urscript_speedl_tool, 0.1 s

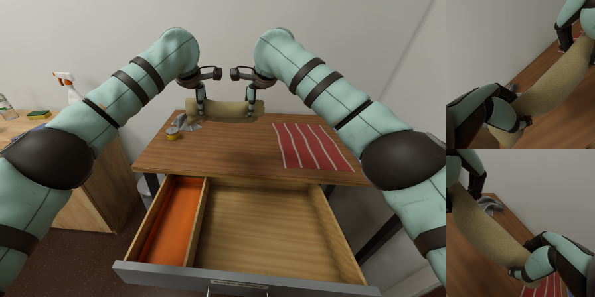R 80 217 504, -7 100 1, 1 -1 100, 14, tips 13 26 105, 18 52 105, 3 53 106. L -65 217 505, 7 100 0, -1 0 -100, 10, tips 13 -30 105, 18 -52 105, 4 -53 105. Base. Head 0 21. Camera 552, 0 58 81, 100 0 0

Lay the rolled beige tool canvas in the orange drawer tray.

speedl(in_tool([0.000, -0.006, -0.004, 0.00, 0.00, 0.00]), a=5) # right
rq_move(225) # right
set_thumb([0.000, 0.000, 0.000]) # right
set_index([0.000, 0.000, 0.000]) # right
set_middle([0.000, 0.000, 0.000]) # right
speedl(in_tool([0.000, 0.006, -0.004, 0.00, 0.00, 0.00]), a=5) # left
rq_move(231) # left
set_thumb([0.000, 0.000, 0.000]) # left
set_index([0.000, 0.000, 0.000]) # left
set_middle([0.000, 0.000, 0.000]) # left
set_base([-0.007, -0.035, 0.13])
set_head([0.00, 0.00])
